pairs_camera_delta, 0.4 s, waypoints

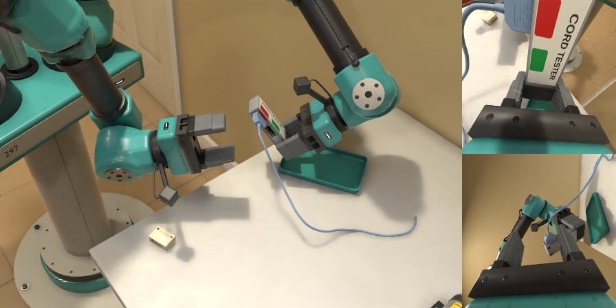R -13 -26 821, 98 -16 -15, 22 71 67, 60. L 106 -24 928, -81 44 39, 5 -60 80, 46. Camera 731, 1 -69 -72

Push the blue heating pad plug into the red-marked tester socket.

R: position x=-13 y=+8 z=-12 rotation rx=+2.1 ry=-2.1 rz=+9.3 | L: position x=+33 y=+4 z=+1 rotation rx=-2.3 ry=+16.1 rz=-7.3 grip=-10
